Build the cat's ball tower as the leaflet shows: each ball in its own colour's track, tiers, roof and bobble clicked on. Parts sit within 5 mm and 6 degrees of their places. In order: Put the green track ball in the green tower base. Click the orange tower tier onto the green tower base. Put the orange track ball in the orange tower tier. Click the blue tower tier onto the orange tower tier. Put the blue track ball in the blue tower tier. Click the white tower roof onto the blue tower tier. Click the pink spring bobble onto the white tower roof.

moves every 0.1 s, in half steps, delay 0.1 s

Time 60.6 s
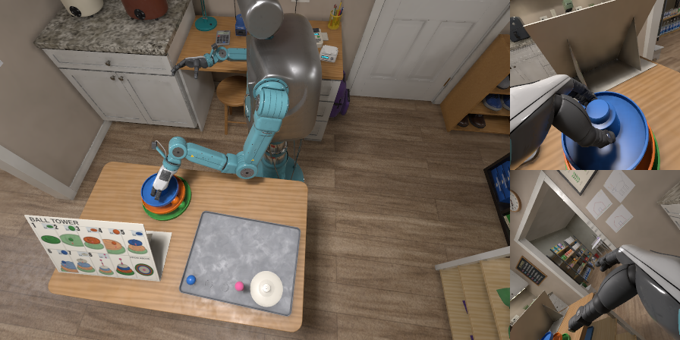C562 R407710493470500405405497530096t515488623i521606624m504606625e512729552 L390739359454589509519499598057t517491624i521419626m503419625e481731380

L508460497t500502500i500498500m500498500
L522442482501496502500t499507499i500492499m500492500
L536438465501492502500t499507500i501491500m500491501
L550446443500490503500t499504500i500495500m501494500
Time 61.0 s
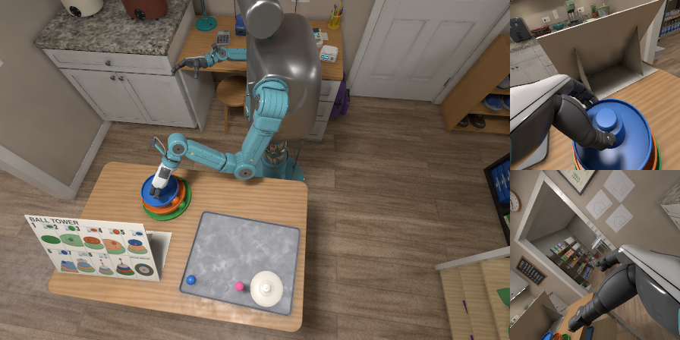C562 R407710493470500405405497530096t515488623i521606624m504606625e512729552 L393729357454588509517499599067t517495624i520414625m503414625e479730378

L560460426498488504500t499500500m501499500e527496459
L566474417498486504500e539498458
L567484414499484506500
L566492412499482506500i501500500
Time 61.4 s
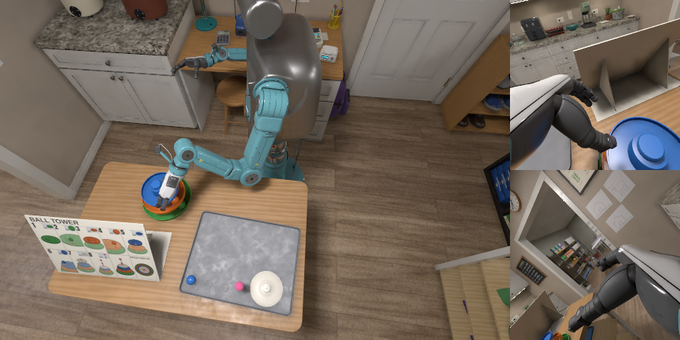C562 R407710493470500405405497530096t515488623i521606624m504606625e512729552 L405722340450587504508500600072t516497624i521411625m504410625e484729371

L566496410499482506500
L566502410499480506500t500499500
L566506410499480506500e545500483
L562510410497480507500e545500483
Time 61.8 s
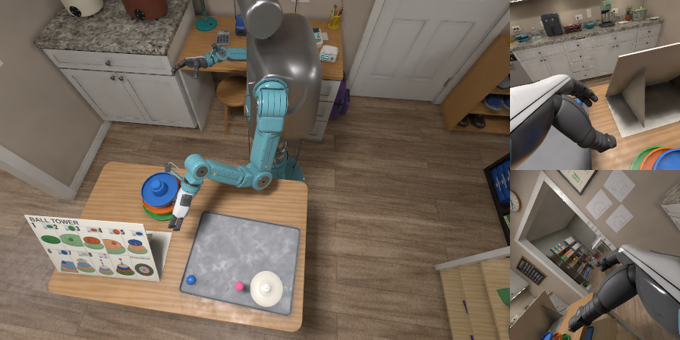C562 R407710493470500405405497530096t515488623i521606624m504606625e512729552 L419721321446584497494500600071t516496624i521411625m504410625e493730367

L560514409497482507500e539500490
L559520407499482506500e534498493
L558524408499482506500e529496492
L553532409498482504500e526498492
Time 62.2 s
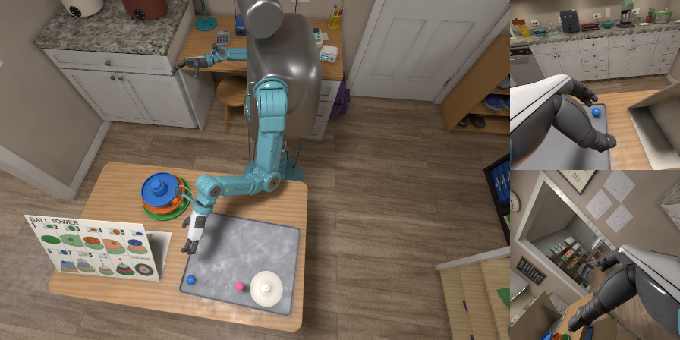C562 R407710493470500405405497530096t515488623i521606624m504606625e512729552 L431724301443582489481500598071t516496624i522411625m504410625e502730364

L549538409498484504500e520498491
L539548416498486504500e513498494
L527556427498488504500e507498495
L509552450498490504500
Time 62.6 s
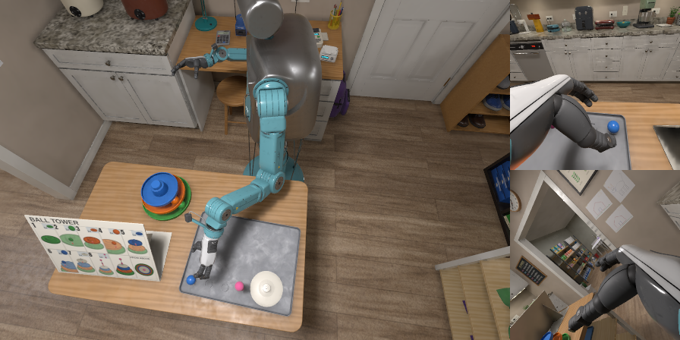C562 R407710493470500405405497530096t515488623i521606624m504606625e512729552 L440733282442580483471500596071t516496624i522411625m504410625e506729361

L496542473
L491524491
hold
hold
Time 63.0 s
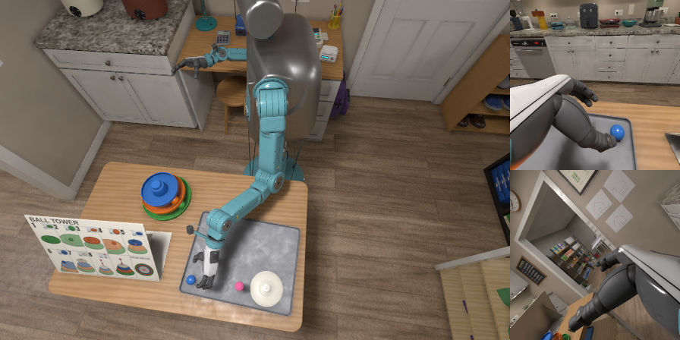C562 R407710493470500405405497530096t515488623i521606624m504606625e512729552 L440740276442579480468500595071t516496624i522411625m504410625e505729361

L500500500
L499502498t499495500i500503500m500503500
L494510499t499490500i500508500m500508500
L490520497t500493500i500511500m500511500
L487530495t500494500i500505500m500505500
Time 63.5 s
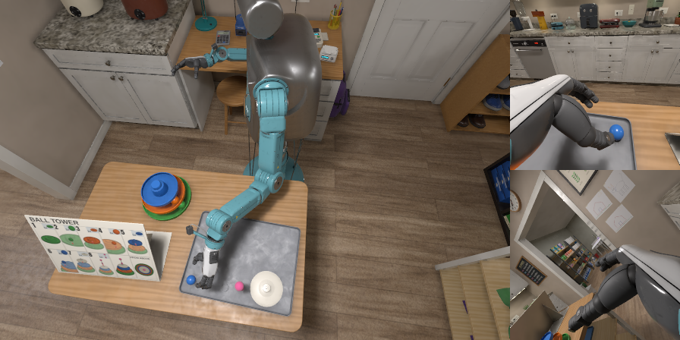C562 R407710493470500405405497530096t515488623i521606624m504606625e512729552 L439742276442579480468500595059t515490624i521416625m504416625e505729362

L481536494t500496500i500504500m500504500
L478542493t500496500i500503500m500501500
L477546492t501486499i499510499m500505499
L477548492t500499500i500502500m500501500
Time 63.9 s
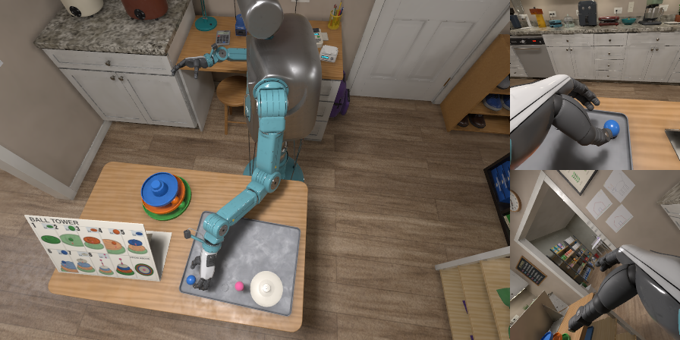C562 R407710493470500405405497530096t515488623i521606624m504606625e512729552 L436748275442579480468500595049t515485624i521422626m504421625e502729362

L477546492i500498500
L480538492
L483532493
L487526495
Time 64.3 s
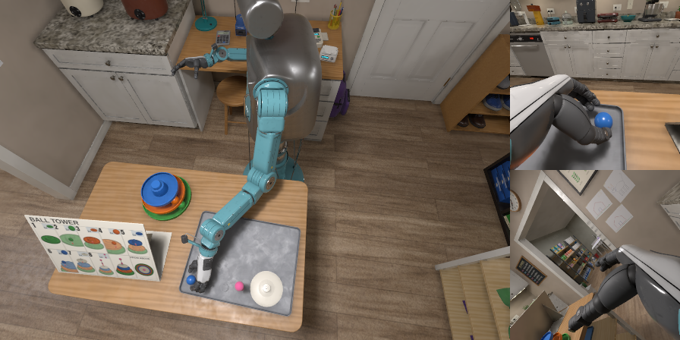C562 R407710493470500405405497530096t515488623i521606624m504606625e512729552 L431759273442579480468500595046t515483624i521423625m504422625e497729362

L490520497
L496510498
L500504500
hold
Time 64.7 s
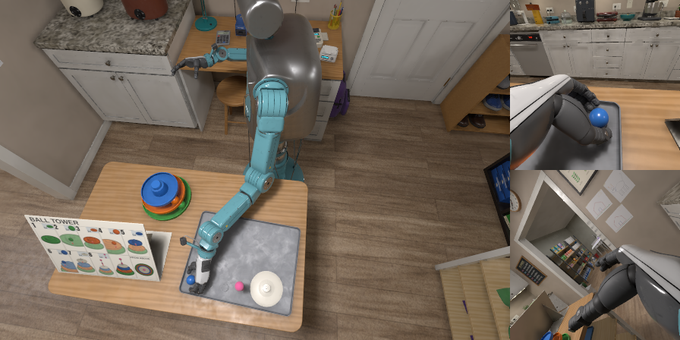C562 R407710493470500405405497530096t515488623i521606624m504606625e512729552 L429762272442579480468500595047t515484624i521422625m504422625e495728362

hold
L500500500t500498500i500503500m500503500
Lt500492500i500508500m500508500
Lt500495500i500506500m500506500
Lt500495500m500501500
Lt500500501i500502500m500502500
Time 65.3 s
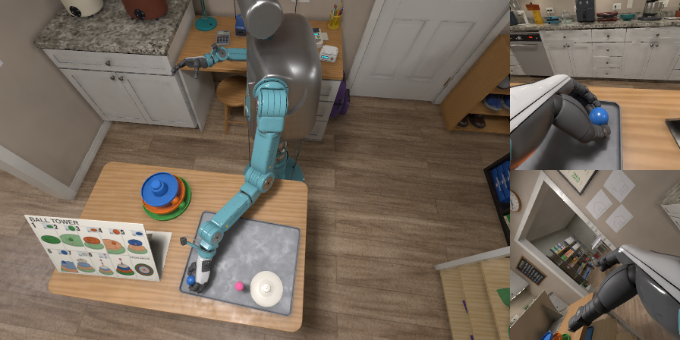C562 R407710493470500405405497530096t515488623i521606624m504606625e512729552 L429762272442579480468500595035t515478624i521429625m504428625e495728362

Lt500497500i500505500m500505500
Lt500496500
Lt500498500i500501500m499500500
Lt501491498i500504499m500501499
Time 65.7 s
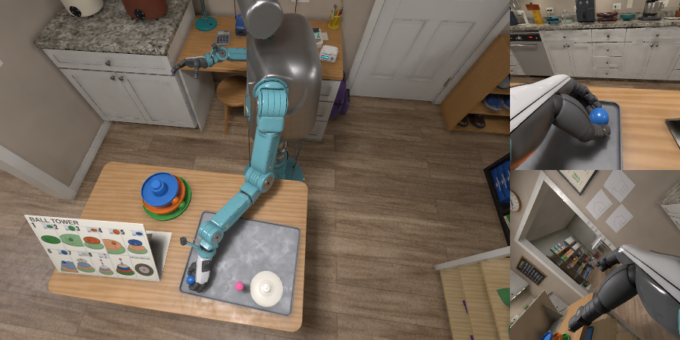C562 R407710493470500405405497530096t515488623i521606624m504606625e512729552 L429762272442579480468500595032t515478625i521432626m504431626e495728362

Lt501484496i499508497m500503498
L500498500t501481495i499511497m500506498
L500482503500502500500i499512497e510496493
L500462507500504500500m500507498
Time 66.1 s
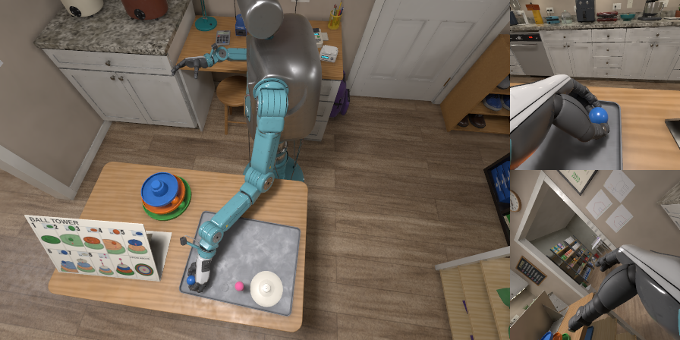C562 R407710493470500405405497530096t515488623i521606624m504606625e512729552 L429762272442579480468500595029t515475624i521431625m504431625e495728362

L500440524499512498500
L501428546500520497500
L500426566500526497500
L498430577500530497500
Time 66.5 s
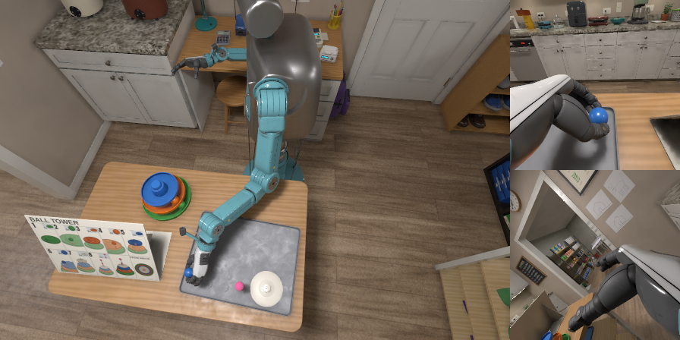C562 R407710493470500405405497530096t515488623i521606624m504606625e512729552 L429749279441580486478501597029t515475624i521432625m504431625e500729362

L495438584500534497500
L492444586500538497500e544498496
L487450585499538496500e538494491
L481454584499538496500e525492487
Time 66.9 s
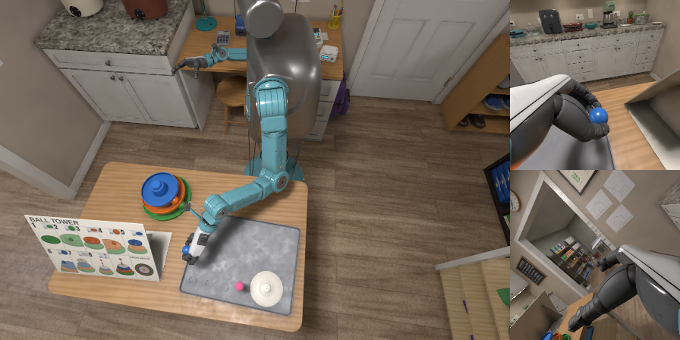C562 R407710493470500405405497530096t515488623i521606624m504606625e512729552 L429736298441581500502502600029t515475624i521432625m504431625e509729363

L475458583500538497500
L471462581500538497500
L465464583500538497500
L460466582500538497500
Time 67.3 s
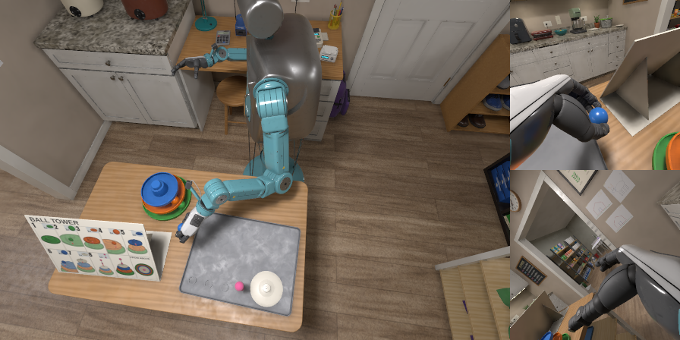C562 R407710493470500405405497530096t515488623i521606624m504606625e512729552 L424727316445582514528502596029t515475624i521432625m504431625e513728361

L453470582500538497500
L445476582500538497500
L438482583500536497500
L434492580500532497500
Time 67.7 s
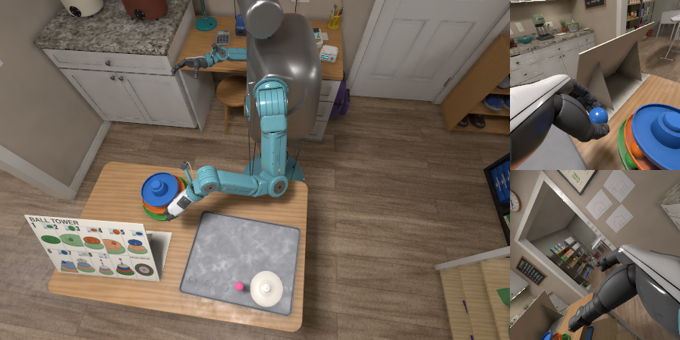C562 R407710493470500405405497530096t515488623i521606624m504606625e512729552 L414722334453584528553501585029t515475624i521432625m504431625e508726357

L436508572500528497500
L443522562500524497500
L463532541500516500500
L482534520500510500500
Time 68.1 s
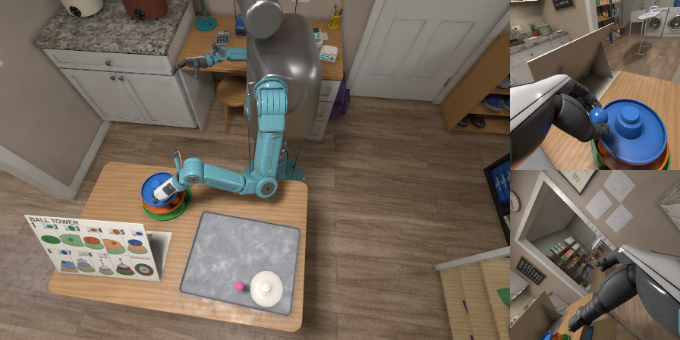C562 R407710493470500405405497530096t515488623i521606624m504606625e512729552 L402724349462585536569500573029t515475624i521432625m504431625e498725355

L495524506
hold
hold
hold
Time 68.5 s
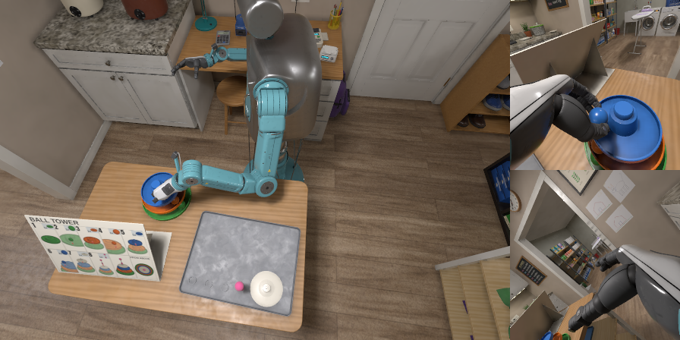C562 R407710493470500405405497530096t515488623i521606624m504606625e512729552 L400728351463585538571500571029t515475624i521432625m504431625e498726357

L500514500
L498528501
L498542501
L498546501
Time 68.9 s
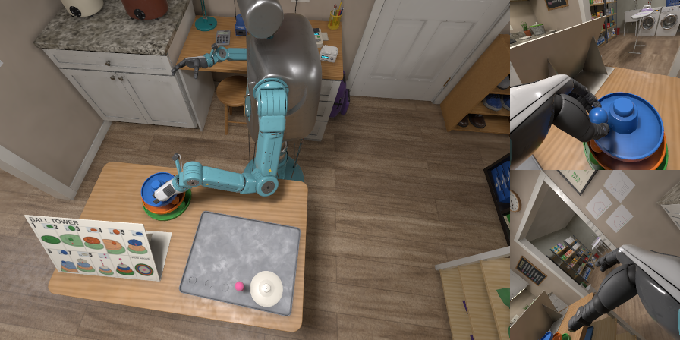C562 R407710493470500405405497530096t515488623i521606624m504606625e512729552 L400732351463585537571500571029t515475624i521432625m504431625e499726358

L500540503
L500528500
L500516500
hold
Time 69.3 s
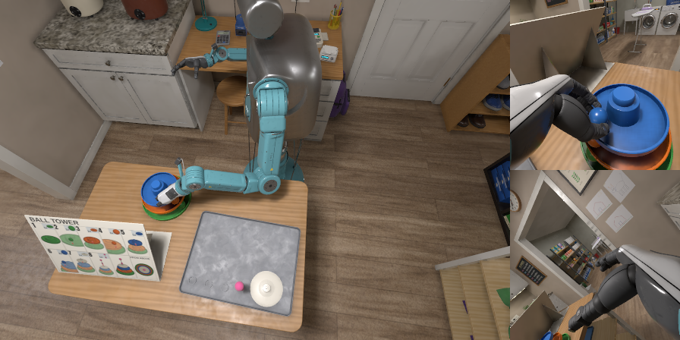C562 R407710493470500405405497530096t515488623i521606624m504606625e512729552 L400740351463585538571500571029t515475624i521432625m504431625e502728361

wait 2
Lt500491498i500506498m501503499
L500502500t499500500i500501500m500501500
Lt500501500i500499500m500499500
L500500500t500501500i500498500m500498500
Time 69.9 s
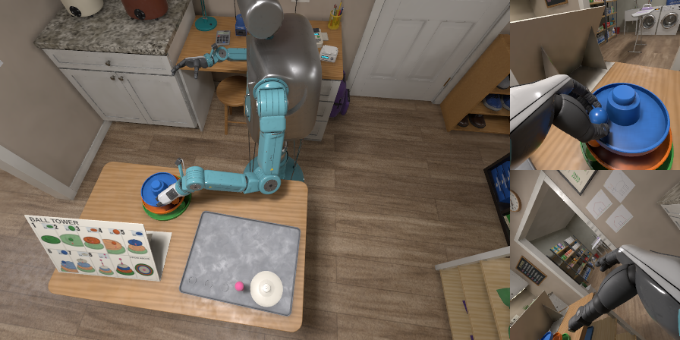C562 R407710493470500405405497530096t515488623i521606624m504606625e512729552 L400740351462585537571500571031t515477624i521432625m504431625e502728361

L500496500t500501500i500498500m500497500
L500492500t500502500i500497500m500497500
L502478499t500508500i500491500m500492500
L507460495500496500500i500491500m500492500
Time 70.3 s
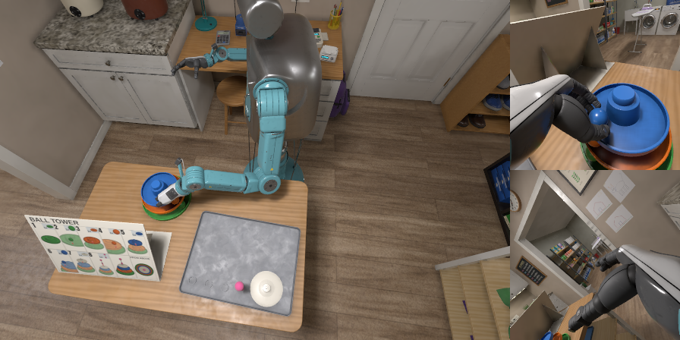C562 R407710493470500405405497530096t515488623i521606624m504606625e512729552 L400739351463585538571500571035t514478624i521429625m504428625e502728361

L523446481499490498500t501506500
L546442465499484496500e515484472
L569452452501480494500
L583464441501474494500
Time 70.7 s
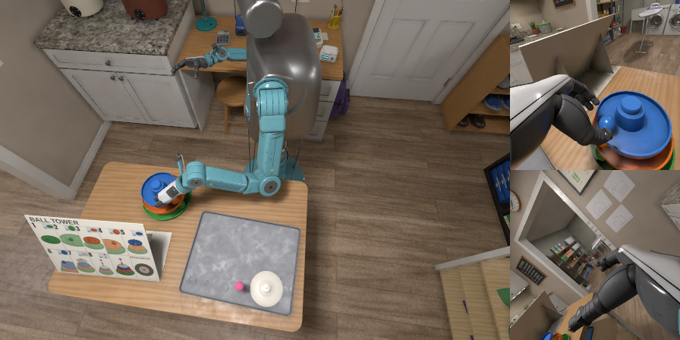C562 R407710493470500405405497530096t515488623i521606624m504606625e512729552 L405729347461585535566499575051t515486624i521420625m504420625e502726357

L588474438500470493500
L590480437499468491500
L590486434500466490500
L590490434500462490500
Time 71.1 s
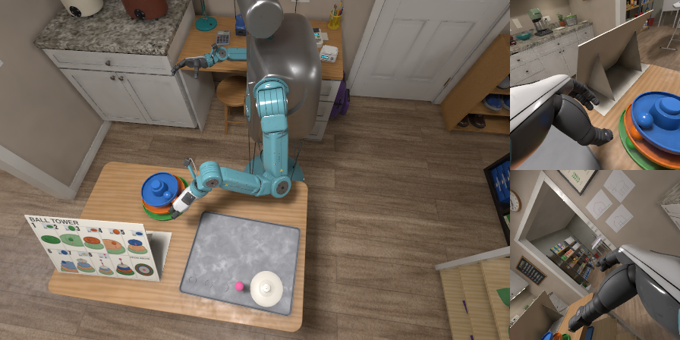C562 R407710493470500405405497530096t515488623i521606624m504606625e512729552 L423723334459587526549497587051t515486624i521420625m504420625e512725355

L587494436500462490500
L584498439500462490500
L582500440500462490500
L582502440500462490500
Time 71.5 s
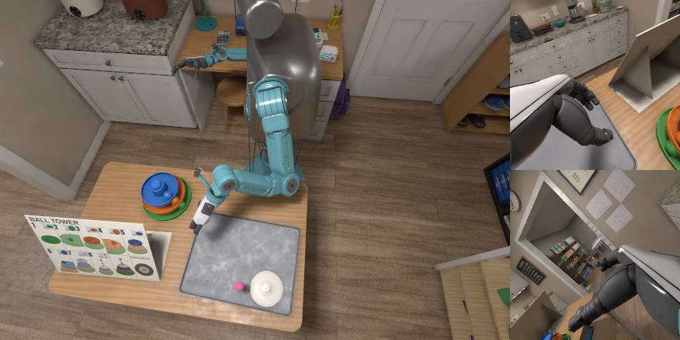C562 R407710493470500405405497530096t515488623i521606624m504606625e512729552 L441721319459590515523494597051t515486624i521420625m504420625e519724356

L582504440500462490500
L581506441499462491500
L581508441498462490500e525492497
L580508439500462490500e523488494
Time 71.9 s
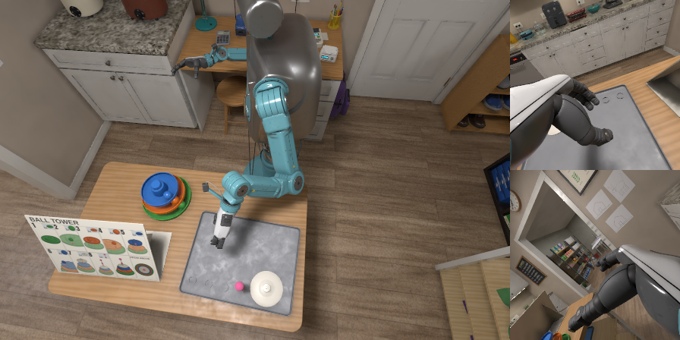C562 R407710493470500405405497530096t515488623i521606624m504606625e512729552 L458722306462592504495494600051t515486624i521420625m504420625e524724357

L581510438500462490500e518490495
L583514434499462491500e517490496
L585518433499462491500
R500500500 L585520433499464491500
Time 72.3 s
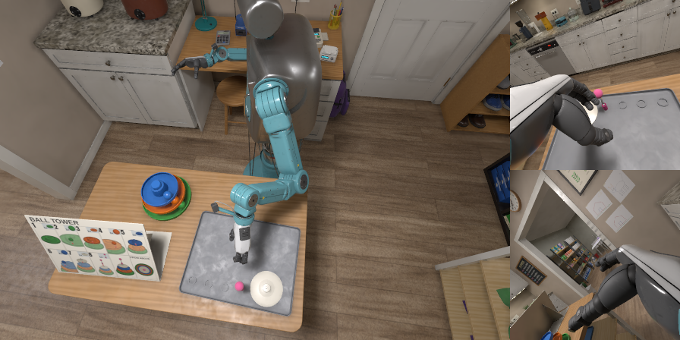C562 R407710493470500405405497530096t515488623i521606624m504606625e512729552 L476724292468595494467495594051t515486624i521420625m504420625e528722356

L585526433499466491500
L580532434499468491500
L573542437499472491500
L562550442498478494500e508492494
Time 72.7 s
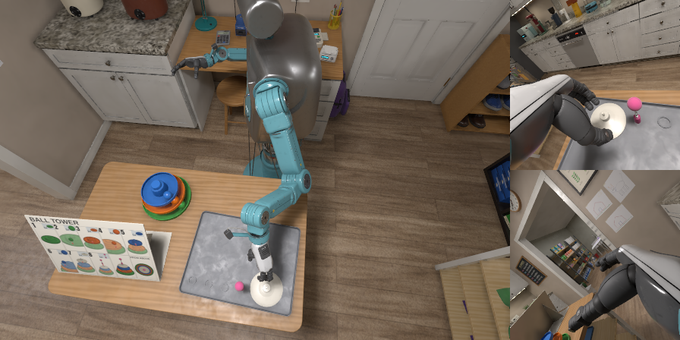C562 R407710493470500405405497530096t515488623i521606624m504606625e512729552 L494730277476596487445497583052t515486624i521420625m504420625e530720354

L540550460499484496500
L518542477498490497500
L503524490
hold
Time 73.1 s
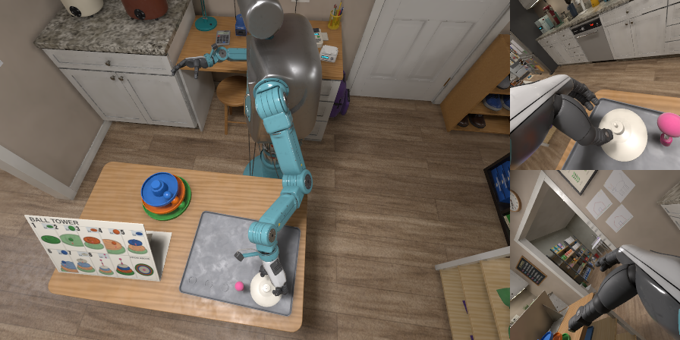C562 R407710493470500405405497530096t515488623i521606624m504606625e512729552 L503739268481597484434500575052t515486624i521420625m504420625e531719354

L500502500500500500500
hold
L500502500t500496500i500503500m500503500
L499512498i500502500m500501500
L496526498t500491499i500505500m500503500
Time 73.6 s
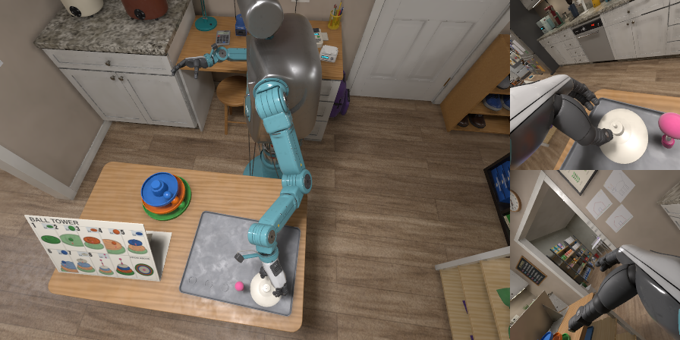C562 R407710493470500405405497530096t515488623i521606624m504606625e512729552 L503741267482597484434500575050t515486624i521421625m504420625e531719354

L494544495t500499500i500501500m501500500
L493556493t500494499i500505499m500503499
L493560493t500503500i500501500m500501500
L491556494i500499500
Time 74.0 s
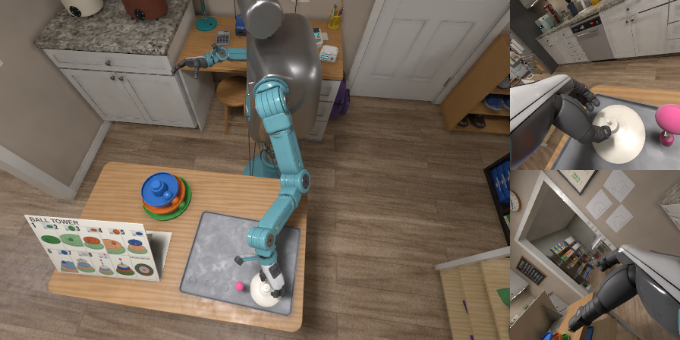C562 R407710493470500405405497530096t515488623i521606624m504606625e512729552 L502749266482597484434500575042t515480624i521424625m504423625e529721355

L495542496
L496528498
L499514498
hold
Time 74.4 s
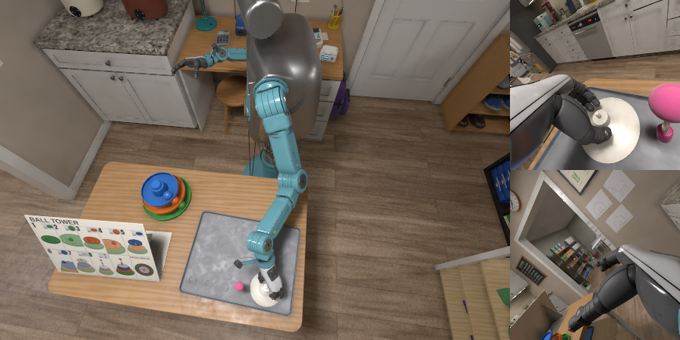C562 R407710493470500405405497530096t515488623i521606624m504606625e512729552 L501759266482597484434500575044t515482624i521424625m504423625e527723357

hold
hold
Lt500495500i500505500m500505500
Lt500489500i500511500m500511500
Lt500489500i500511500m500512500
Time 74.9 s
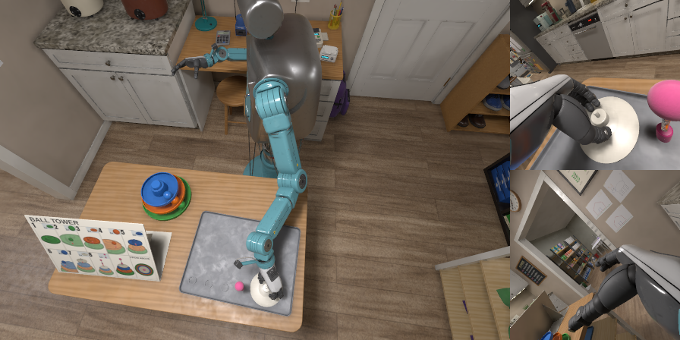C562 R407710493470500405405497530096t515488623i521606624m504606625e512729552 L501759265482597484434500575039t515480624i521426625m504426625e527723357

Lt500490500i500511500m500512500
Lt500500501i500502500m500505500
Lt500501500m500501500
Lt501490497i500506498m500502498
Lt502479493i499513496m500505497
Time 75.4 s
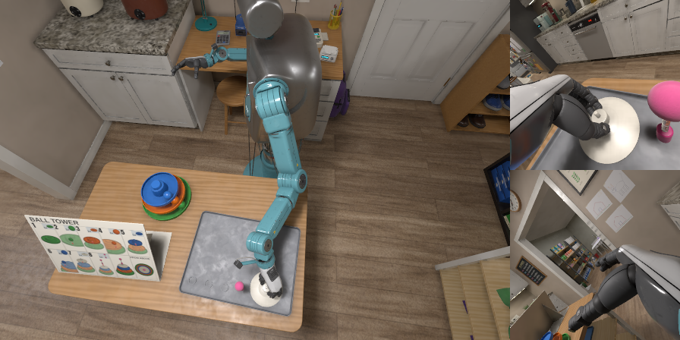C562 R407710493470500405405497530096t515488623i521606624m504606625e512729552 L501759265482597484434500575026t515475625i521434626m504436626e527723357

Lt502473491i499517495m501508497
Li499517494
L500492500m501509497
L500474500m500508497e509492491
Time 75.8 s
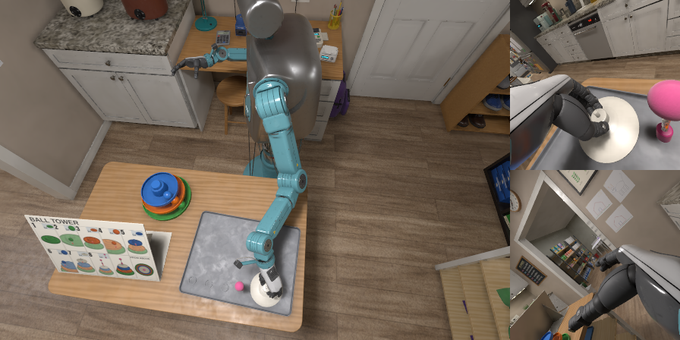C562 R407710493470500405405497530096t515488623i521606624m504606625e512729552 L501759266482597484434500575022t516473624i521436625m504436625e527723357

L494458509
L486452529500504500500
L474452553500508500500
L463454572500512500500
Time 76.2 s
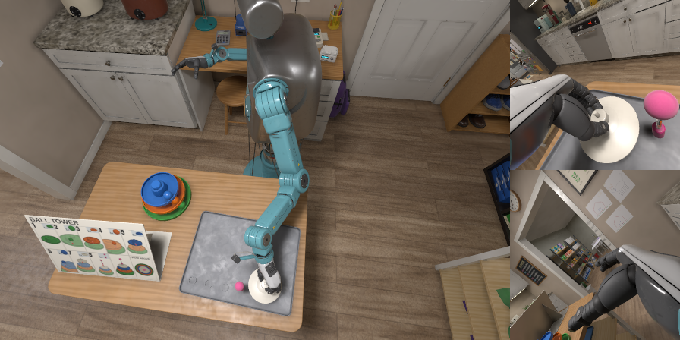C562 R407710493470500405405497530096t515488623i521606624m504606625e512729552 L499750270481597484435500576022t515473624i521436625m504436625e529722357

L457456584500514500500
L453458589503516500500e512510528
L450462589503518500500e509506520
L447464588502520499500e503508518
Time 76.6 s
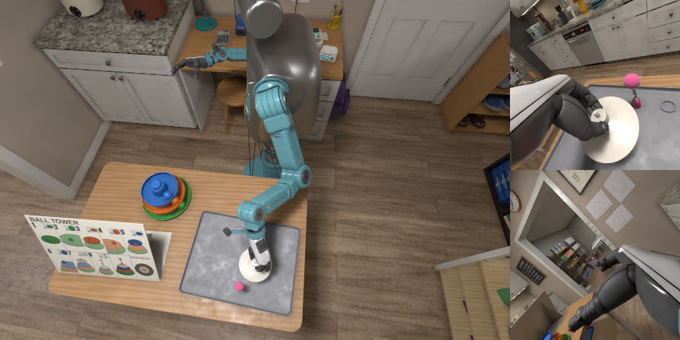C562 R407710493470500405405497530096t515488623i521606624m504606625e512729552 L490741287479597486444500583022t515473624i521436625m504436625e531725363

L443466586502520499500e495508511
L439466584503520500500e488506504
L441470576501520502500e484506499
L449474563501518502500
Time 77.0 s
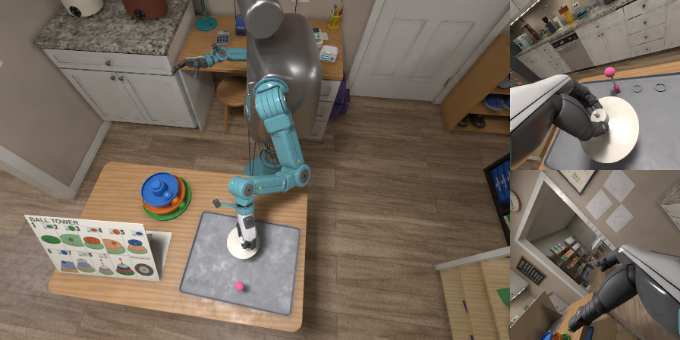C562 R407710493470500405405497530096t515488623i521606624m504606625e512729552 L478734306478597489456500590022t515473624i521436625m504436625e531727366

L455478551502516499500e467512501
L455480547502516499500e399544551
L446480555501516502500e343558593
L436478562501518502500e343538596
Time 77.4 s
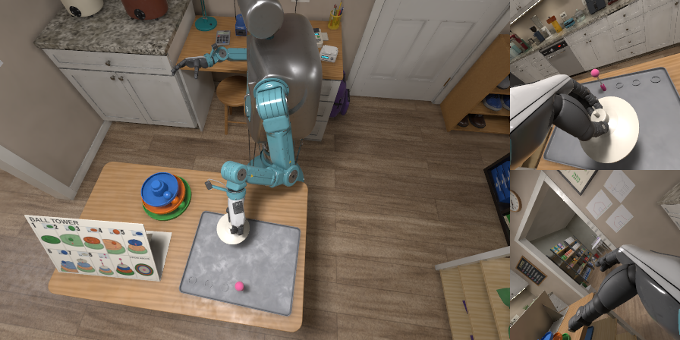C562 R407710492470500405405497530096t515488623i521606624m504606625e512729552 L469729317476597492467500594022t515473624i521436625m504436625e520731370

L429474562499520498500e370510576
L424474563500522497500e392494561
L417474563502524499500e409488552
L410474560500524500500e424484541
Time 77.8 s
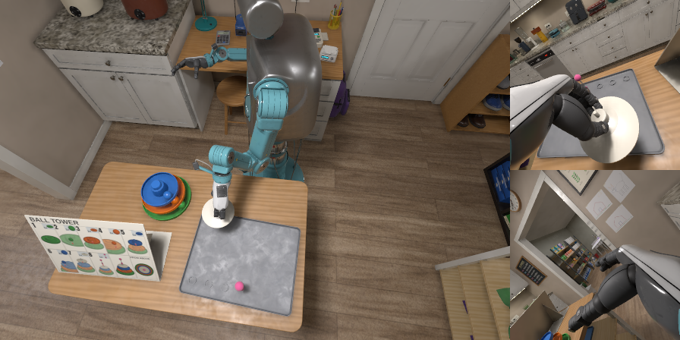C562 R407710493470500405405497530096t515488623i521606624m504606625e512729552 L456724329476597495479500598022t515473624i521436625m504436625e492736388

L409476554500522500500e437482532
L406478551500522500500e444480522
L404480548501522502500e450480513
L402482545501522502500e455480505
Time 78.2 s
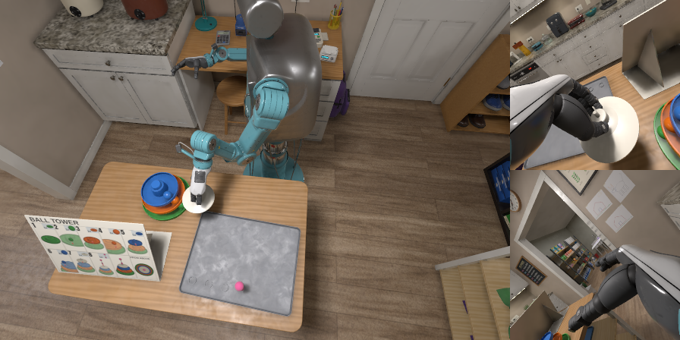C562 R407710493470500405405497530096t515488623i521606624m504606625e512729552 L434719343476597499498500600022t515473624i521436625m504436625e478732395

L401486540501520502500e459478497
L399488537500520500500e461478490
L397494534501518502500e461476496
L396498529501516502500e458474503
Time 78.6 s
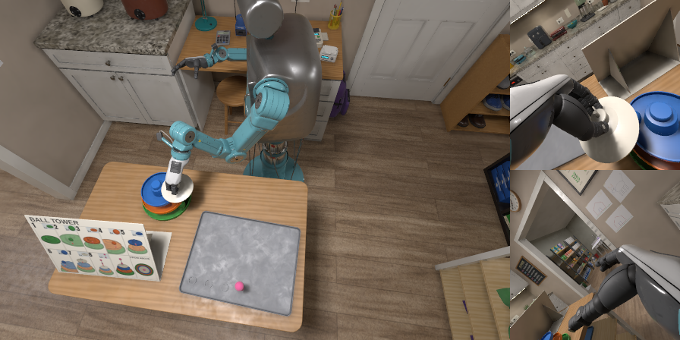C562 R407710493470500405405497530096t515488623i521606624m504606625e512729552 L413716352476597503513500599022t515473624i521436625m504436625e468727395

L400506529501514502500e467478491
L408516526501512502500e476482487
L434528514500508503500
L461534508500506503500
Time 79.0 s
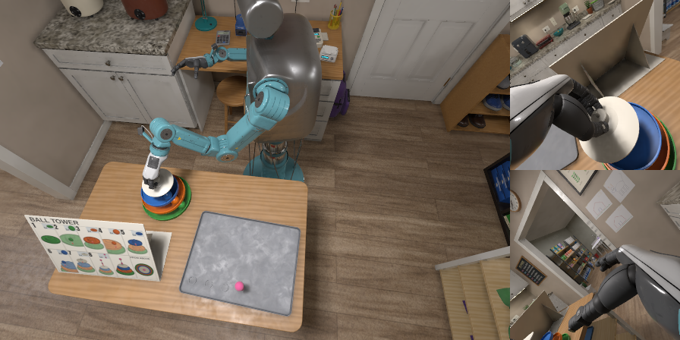C562 R407710493470500405405497530096t515488623i521606624m504606625e512729552 L393718358477597505522500597022t515473624i521436625m504436625e461722394

L483524504501504502500
L496510501
hold
hold
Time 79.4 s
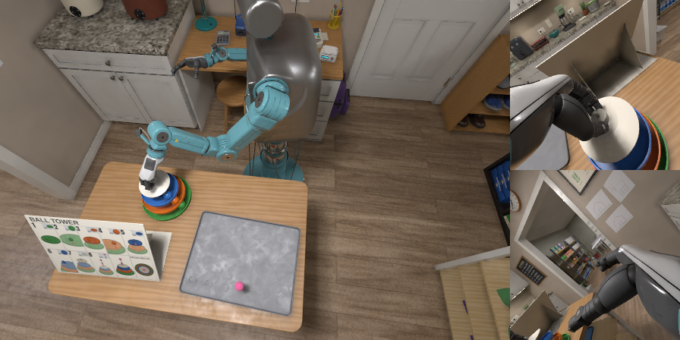C562 R407710493470500405405497530096t515488623i521606624m504606625e512729552 L389722359476597506524500597022t515473624i521436625m504436625e461722395

hold
L501504502
L500508503498500497500
L498510501
L500510500
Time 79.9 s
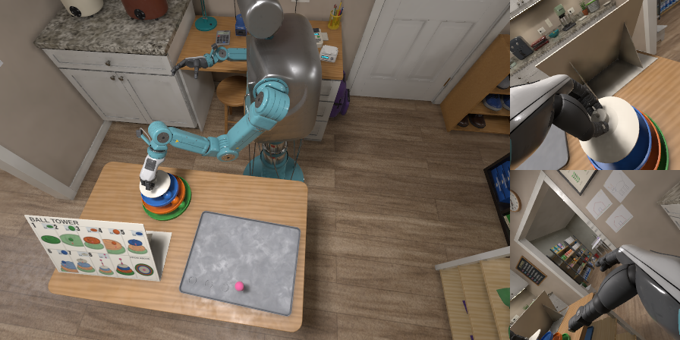C562 R407710493470500405405497530096t515488623i521606624m504606625e512729552 L389723359477597506524500597022t515473624i521436625m504436625e461722395

L502512499
L500512500
L500512500
L500512500t504475491i499517494
